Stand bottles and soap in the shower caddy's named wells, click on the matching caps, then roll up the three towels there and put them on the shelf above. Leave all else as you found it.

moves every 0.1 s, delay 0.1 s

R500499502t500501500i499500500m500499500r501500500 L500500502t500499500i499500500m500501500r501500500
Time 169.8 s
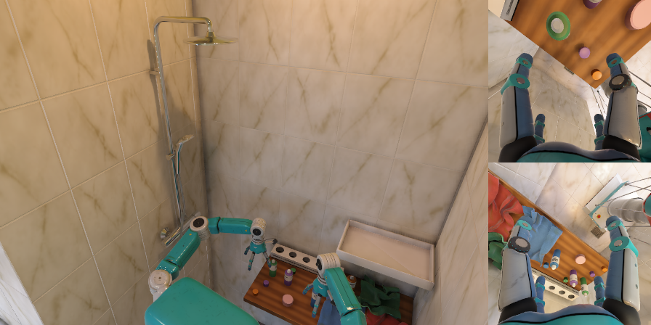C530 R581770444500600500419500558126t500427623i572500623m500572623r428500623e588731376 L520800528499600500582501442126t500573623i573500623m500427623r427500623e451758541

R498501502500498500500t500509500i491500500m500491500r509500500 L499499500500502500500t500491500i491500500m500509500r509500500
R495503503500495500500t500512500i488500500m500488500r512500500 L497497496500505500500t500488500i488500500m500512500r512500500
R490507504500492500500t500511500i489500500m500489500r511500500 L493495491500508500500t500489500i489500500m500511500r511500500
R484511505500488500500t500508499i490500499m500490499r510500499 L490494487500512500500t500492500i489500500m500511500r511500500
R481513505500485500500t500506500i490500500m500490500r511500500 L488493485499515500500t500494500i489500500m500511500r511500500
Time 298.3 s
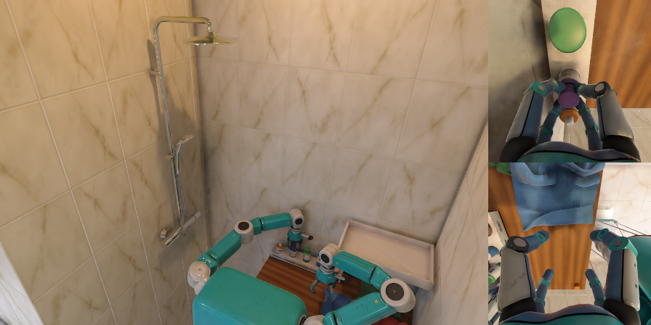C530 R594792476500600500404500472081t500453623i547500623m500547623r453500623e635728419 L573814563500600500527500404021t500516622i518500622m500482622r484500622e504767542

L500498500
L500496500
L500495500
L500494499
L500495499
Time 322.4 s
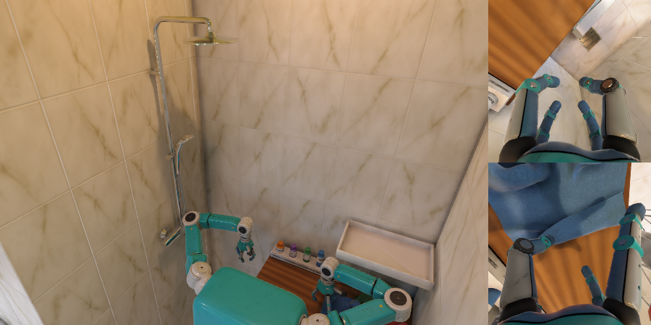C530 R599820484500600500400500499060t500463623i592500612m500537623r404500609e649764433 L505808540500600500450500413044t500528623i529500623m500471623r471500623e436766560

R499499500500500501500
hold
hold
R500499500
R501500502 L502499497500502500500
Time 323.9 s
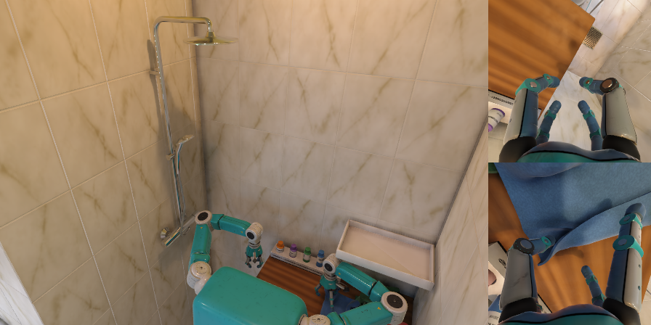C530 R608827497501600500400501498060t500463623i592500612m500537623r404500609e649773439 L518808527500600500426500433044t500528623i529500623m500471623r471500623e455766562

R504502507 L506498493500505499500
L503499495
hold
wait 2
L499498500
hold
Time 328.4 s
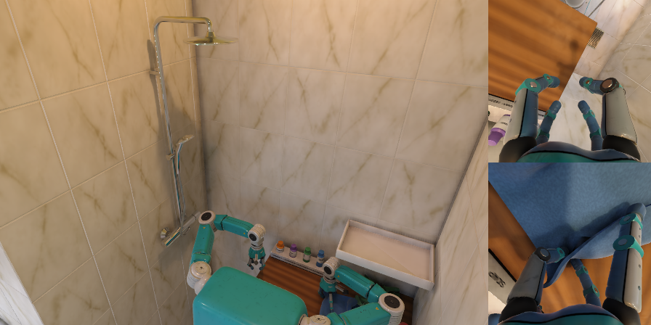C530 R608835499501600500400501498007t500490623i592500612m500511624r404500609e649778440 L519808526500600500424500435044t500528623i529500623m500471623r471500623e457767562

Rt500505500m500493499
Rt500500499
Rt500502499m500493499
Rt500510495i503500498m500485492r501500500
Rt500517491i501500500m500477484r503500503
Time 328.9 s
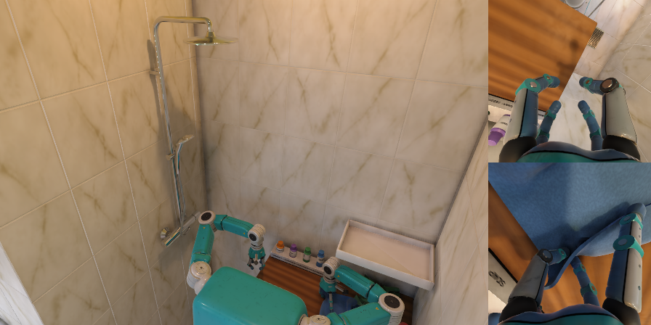C530 R608835499501600500400501498004t500491624i593500612m500508625r405500610e649778440 L519808526500600500424500435044t500528623i529500623m500471623r471500623e457767562

Rt500522487i497500502m500471478r505500504
Ri494500505r506500504
Ri494500504r506500504
Ri497500502r506500504
Ri498500501r506500504
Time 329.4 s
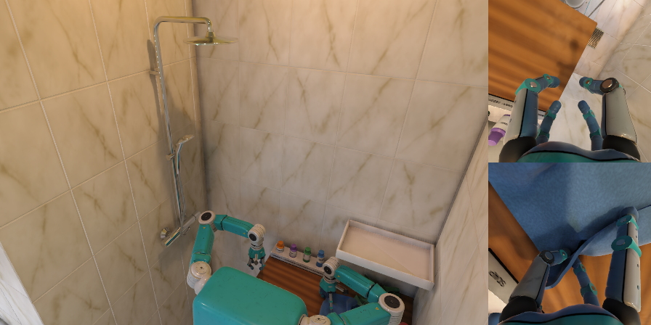C530 R608835499501600500400501498002t500492624i586500617m500508625r413500616e649778440 L519808526500600500424500435044t500528623i529500623m500471623r471500623e457767562

Ri496500503r506500503
R499500499i495500503r506500503
R497498499i496500502r505500503
R493494499i499500500r505500503
R487489499i498500501
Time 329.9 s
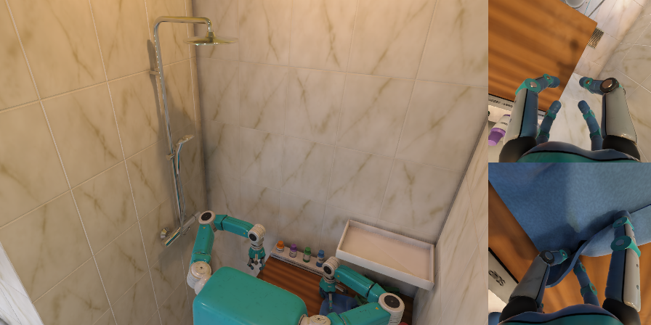C530 R607834499501600500400501498002t500492624i581500619m500508625r422500621e648778441 L519808526500600500424500435044t500528623i529500623m500471623r471500623e457767562

R483484500i497500502r502500501
R482482500500501500500i496500502
R482482500500502500500i498500501
R482483500500503500500
R481483500500504500500i499500500
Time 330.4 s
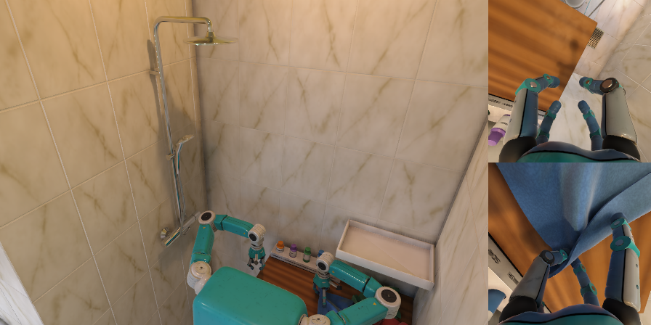C530 R598826499501600500400501501002t500492624i578500621m500508625r424500622e646774447 L519808526500600500424500435044t500528623i529500623m500471623r471500623e457767562

R481483500500505501500
R481483500500505500500i498500500
R481483500500505500500i498500501
R481483501500505500500
R482481501500505500500
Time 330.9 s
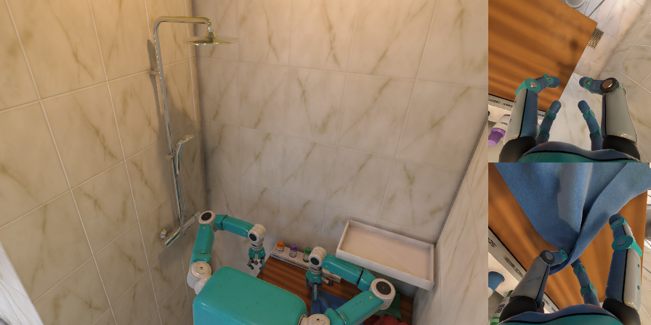C530 R589819499500600499401501510002t500493624i576500622m500508625r424500622e642771454 L520808526500600500424500435044t500528623i529500623m500471623r471500623e457767562

R497498501500500500500
hold
R500498504502498500500r501500500
L498499500
R502498503502498500500
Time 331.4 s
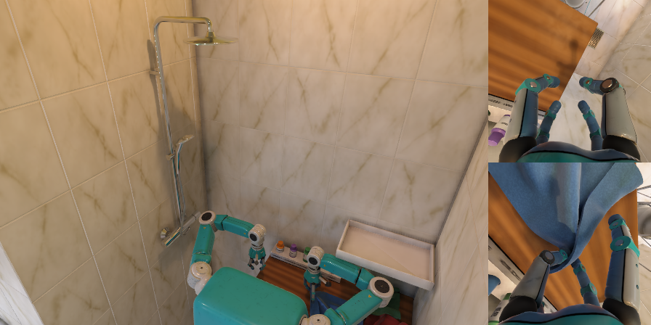C530 R587819498501600497401501512002t500493624i575500622m500508625r425500622e642771455 L519808526500600500424500435044t500528623i529500623m500471623r471500623e457767562

R498499500500500500500
R497501497
R496505497
R497507497
R498504497
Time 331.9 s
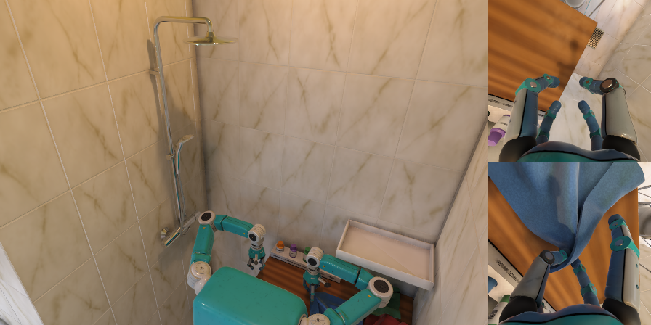C530 R586822498501600497401501512002t500493624i575500622m500508625r425500622e642772455 L519808526500600500424500435044t500528623i529500623m500471623r471500623e457767562

hold
hold
hold
hold
hold
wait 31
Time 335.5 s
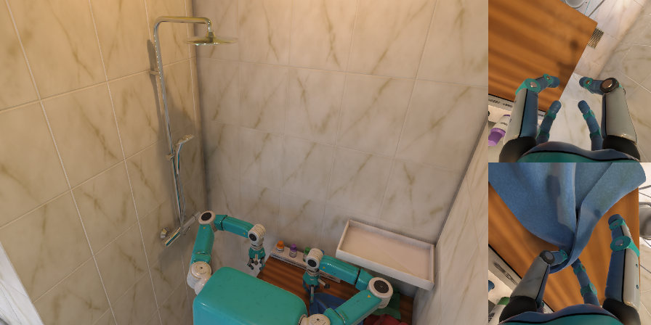C530 R586822498501600497401501512002t500493624i575500622m500508625r425500622e642772455 L519808526500600500424500435044t500528623i529500623m500471623r471500623e457767562

hold
hold
hold
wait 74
R498500503500498500500 L500499497500501500500
R496502508501496500500 L501499495500503500500
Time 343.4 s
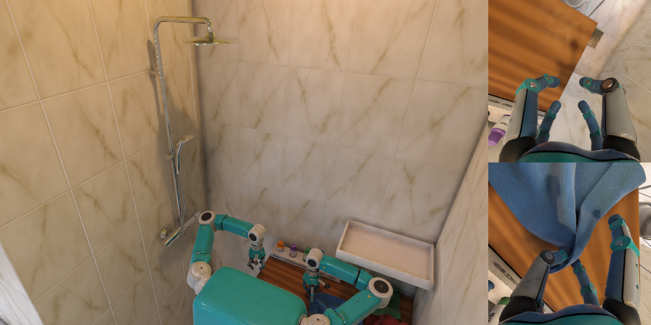C530 R586822498501600497401501511002t500493624i575500622m500508625r425500622e642773456 L519808526500600500424500435044t500528623i529500623m500471623r471500623e458767562

R494504514502494500500 L503499492500505500500
R492506519502492501500 L504500490500506500500
R490506521502490501500 L505500489500506500500
R489505521502490500500 L505500489500506500500
R488503520502494500500 L504500489500506500500
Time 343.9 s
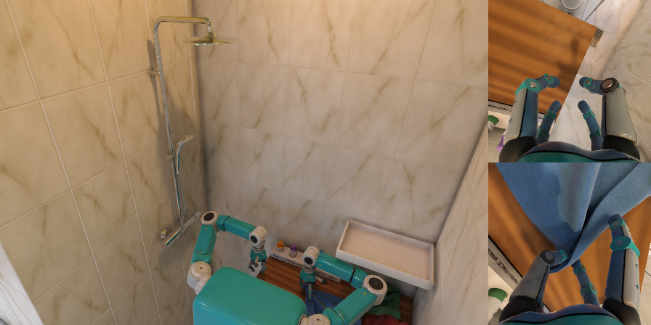C530 R582825507500600499400500497002t500493624i575500622m500508625r425500622e637776463 L521809522500600499418500443044t500528623i529500623m500471623r471500623e463767561

R486502520501497500500 L504500489500507500500
R485500520 L504500489500507500500
R485499519 L504500490500506500500
R485499518 L505500489500506499500
R484499518500499500500 L505500489500507499500
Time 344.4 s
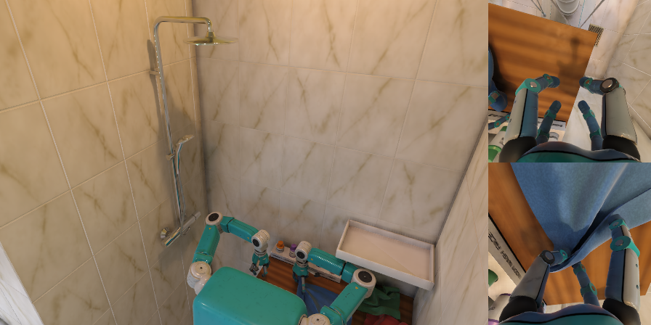C530 R575826518500600500400500493002t500493624i575500622m500508625r425500622e629777473 L524809516500600499412500453044t500528623i529500623m500471623r471500623e468768561

R484500518 L504500489500507500500
R484500519501499500500 L504500489501506500500
R485499519 L504500489500506500500
R485499518 L504500489500507500500
R484499518500499500500 L504500489500507500500
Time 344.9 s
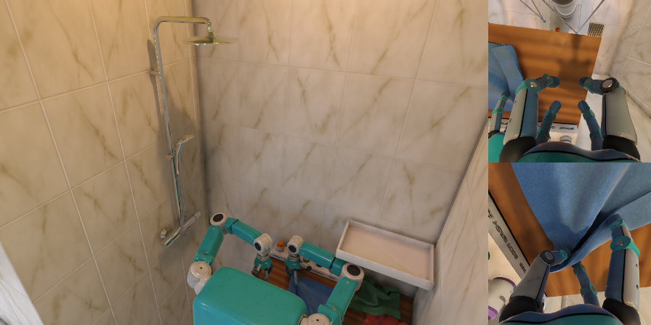C530 R566827530500600500400500491002t500493624i575500622m500508625r425500622e619777481 L526810510500600500406500465044t500528623i529500623m500471623r471500623e474768559

R485499518 L505500490500506500500
R488499514 L504499492500505500500
R491499510 L502499494500503500500
hold
L500499498500501500500
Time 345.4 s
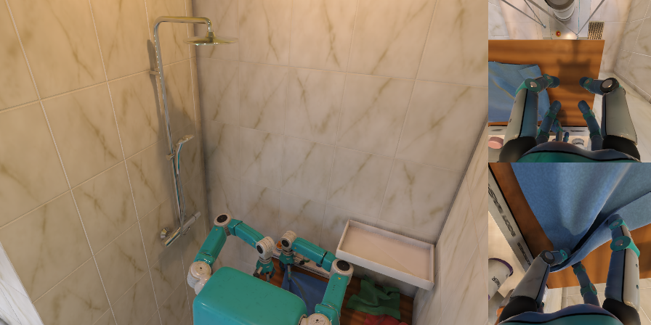C530 R561827537500600500400500490002t500493624i575500622m500508625r425500622e612777486 L528810507500600499404500473044t500528623i529500623m500471623r471500623e478768558

hold
hold
hold
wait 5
R500499501 L500499500
R501499502 L501499502 B498500500
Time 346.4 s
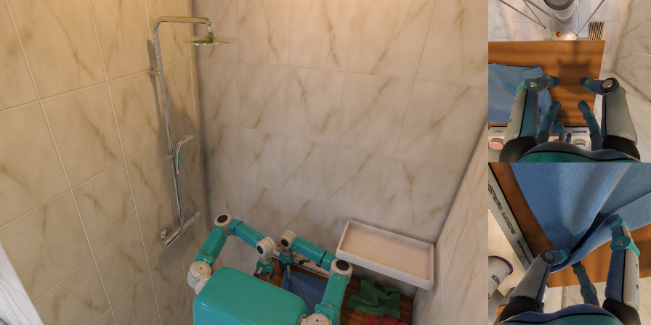C530 R561827537500600500400500490002t500493624i575500622m500508625r425500622e612777486 L528810507500600499404500473044t500528623i529500623m500471623r471500623e478768558

R502498504 L502499504 B495500500
R502498506 L503498505 B492500500
R503498508 L504498508 B490500500
R505499510 L505499510 B488500500
R506498512 L506499511 B486500500
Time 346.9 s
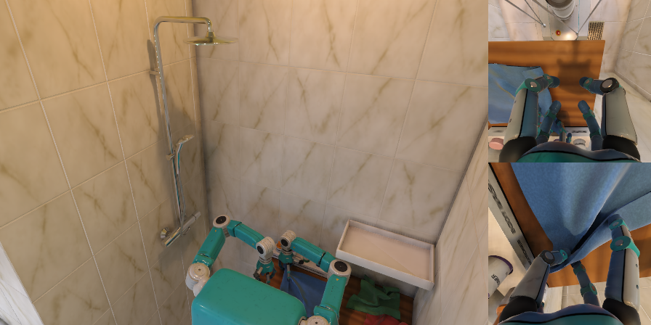C530 R561827537500600500400500490002t500493624i575500622m500508625r425500622e608777483 L528810507500600499404500473044t500528623i529500623m500471623r471500623e475769554

R506498512 L506498512 B486500500
R506498512 L506498512 B485500500
R507500513 L507499513 B485500500
R506499511 L506499511 B486500500
R505498510 L505499510 B488500500
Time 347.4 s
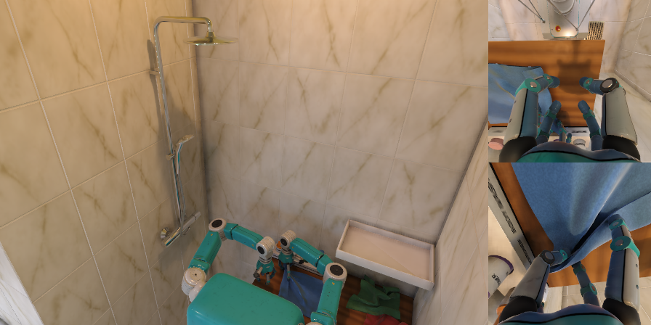C530 R561827537500600500400500490002t500493624i575500622m500508625r425500622e602776478 L528810507500600499404500473044t500528623i529500623m500471623r471500623e470770548

R505499509 L504499509 B489500500
R504499507 L504499507 B491500500
R502498504 L502498503 B494500500
L501498501
hold
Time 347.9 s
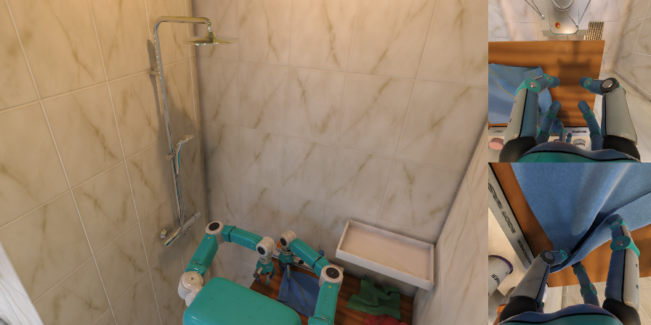C530 R561827537500600500400500490002t500493624i575500622m500508625r425500622e598776475 L528810506500600499404500473044t500528623i529500623m500471623r471500623e468770545

hold
hold
hold
hold
Re499507501
